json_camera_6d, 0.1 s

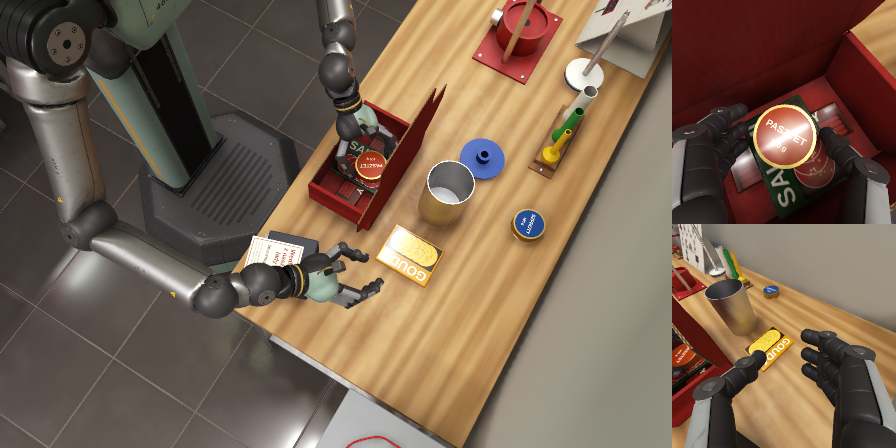R 58 95 1234, 83 -5 56, 25 92 -30, 39, tips 0 -30 144, 23 28 147, 0 27 146, -23 28 146. L 80 -140 1443, 34 75 57, -89 46 -8, 83, tips 0 51 145, 23 -49 146, 0 -49 147, -23 -50 146. Base. Camera 2142, 1 -33 -95
{"right": {"position": [0.058, 0.095, 1.234], "rotation": [0.497, -0.386, -0.777, 0.251, 0.921, -0.297], "gripper": 0.039, "thumb": [0.000, -0.030, 0.144], "index": [0.023, 0.028, 0.147], "middle": [0.000, 0.027, 0.146], "ring": [-0.023, 0.028, 0.146]}, "left": {"position": [0.080, -0.140, 1.443], "rotation": [0.320, 0.475, -0.820, -0.885, 0.459, -0.079], "gripper": 0.083, "thumb": [0.000, 0.051, 0.145], "index": [0.023, -0.049, 0.146], "middle": [0.000, -0.049, 0.147], "ring": [-0.023, -0.050, 0.146]}, "base": [0.000, 0.000, 0.000]}

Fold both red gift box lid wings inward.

{"right": {"position": [0.059, 0.094, 1.233], "rotation": [0.498, -0.386, -0.777, 0.251, 0.921, -0.297], "gripper": 0.040, "thumb": [0.000, -0.029, 0.144], "index": [0.023, 0.028, 0.147], "middle": [0.000, 0.028, 0.146], "ring": [-0.023, 0.028, 0.146]}, "left": {"position": [0.080, -0.149, 1.413], "rotation": [0.319, 0.475, -0.820, -0.885, 0.458, -0.079], "gripper": 0.076, "thumb": [0.000, 0.046, 0.144], "index": [0.023, -0.043, 0.146], "middle": [0.000, -0.045, 0.146], "ring": [-0.023, -0.044, 0.146]}, "base": [0.000, 0.000, 0.000]}
